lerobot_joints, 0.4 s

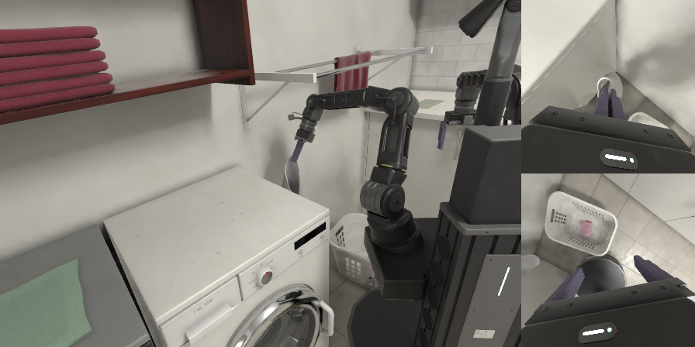R joints 91 -28 85 101 8 79 -8, 434 -198 898, 0 0 -100, 0 -100 0, 110. L joints -56 47 -108 98 13 66 26, 412 480 883, -7 39 -92, 95 -26 -19, 4. Torso joints 335. Camera -745 458 1377, 89 14 -43, 11 -99 -10
{"right_j1.pos": 91.0, "right_j2.pos": -28.3, "right_j3.pos": 84.8, "right_j4.pos": 101.2, "right_j5.pos": 8.4, "right_j6.pos": 79.2, "right_j7.pos": -7.7, "right_grip.pos": 100, "left_j1.pos": -56.2, "left_j2.pos": 46.7, "left_j3.pos": -108.2, "left_j4.pos": 98.2, "left_j5.pos": 12.9, "left_j6.pos": 66.2, "left_j7.pos": 26.0, "left_grip.pos": 4, "t1.pos": 334.6}

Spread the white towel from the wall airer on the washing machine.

{"right_j1.pos": 91.0, "right_j2.pos": -28.3, "right_j3.pos": 84.8, "right_j4.pos": 101.2, "right_j5.pos": 8.4, "right_j6.pos": 79.2, "right_j7.pos": -7.7, "right_grip.pos": 100, "left_j1.pos": -58.8, "left_j2.pos": 48.8, "left_j3.pos": -112.4, "left_j4.pos": 101.4, "left_j5.pos": 17.5, "left_j6.pos": 65.5, "left_j7.pos": 34.6, "left_grip.pos": 6, "t1.pos": 334.7}
